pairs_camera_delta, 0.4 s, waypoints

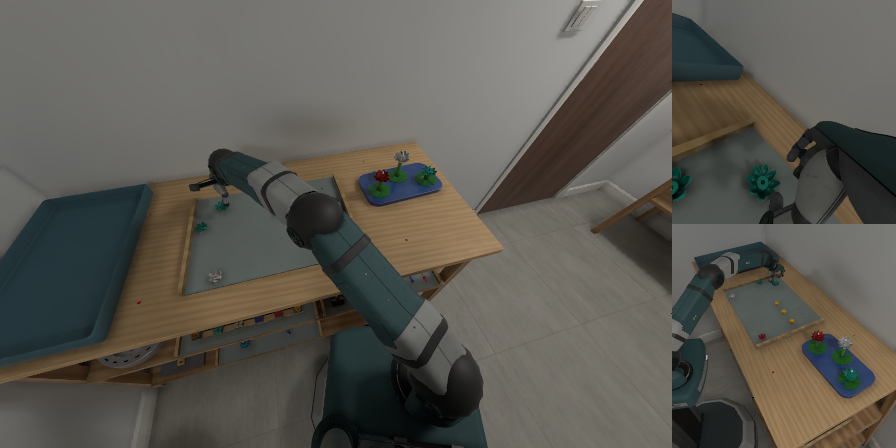R -395 -89 780, -17 68 71, -52 -68 52, 29, tips 16 16 107, 16 78 108, 6 44 74. Camera 615, 0 -61 -80

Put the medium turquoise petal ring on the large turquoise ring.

position x=-13 y=+28 z=+29 rotation rx=-0.1 ry=-0.8 rz=-0.5 grip=+1 thumb thumb_x=+0 thumb_y=+0 thumb_z=+0 index index_x=+0 index_y=+0 index_z=+0 middle middle_x=+0 middle_y=+0 middle_z=+0
